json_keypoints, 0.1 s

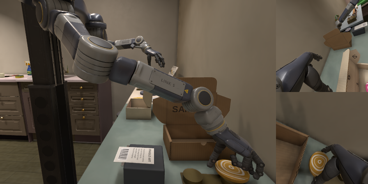R 656 -341 33, 0 0 -100, 96 -27 0, 96, tips 15 -12 123, 23 102 126, 6 107 125, -10 40 66, -22 39 60. L 450 255 303, 21 -15 -97, -64 73 -25, 96, tips 15 12 123, 23 -105 125, 6 -106 126, -10 -40 66, -22 -39 60. Base. Camera 402 -763 357, -7 98 -21, 100 7 -1
{"right": {"points": [655.8, -340.5, 153.1, 599.8, -324.9, 33.2, 711.5, -356.2, 33.1], "thumb": [14.7, -11.9, 123.1], "index": [23.5, 101.8, 125.6], "middle": [6.3, 106.5, 124.9], "ring": [-10.2, 40.0, 66.1], "little": [-21.7, 38.9, 59.5]}, "left": {"points": [424.9, 273.4, 419.2, 413.0, 297.5, 288.7, 486.9, 213.0, 317.9], "thumb": [14.7, 12.1, 122.7], "index": [23.5, -105.1, 124.5], "middle": [6.2, -106.4, 125.5], "ring": [-10.2, -40.2, 66.4], "little": [-21.7, -38.7, 60.0]}, "base": [0.0, 0.0, 0.000]}

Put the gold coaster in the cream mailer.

{"right": {"points": [655.8, -340.7, 153.8, 601.7, -325.7, 33.8, 709.8, -356.1, 33.8], "thumb": [14.7, -7.9, 124.1], "index": [23.5, 99.3, 125.6], "middle": [6.3, 101.0, 124.9], "ring": [-10.3, 40.2, 65.4], "little": [-21.4, 38.9, 59.6]}, "left": {"points": [424.7, 273.3, 419.2, 413.0, 297.4, 288.7, 486.9, 212.9, 318.0], "thumb": [14.7, 12.2, 122.6], "index": [23.6, -106.3, 124.4], "middle": [6.1, -106.6, 125.5], "ring": [-10.2, -40.2, 66.5], "little": [-20.6, -38.9, 59.3]}, "base": [-0.1, 0.1, 0.000]}
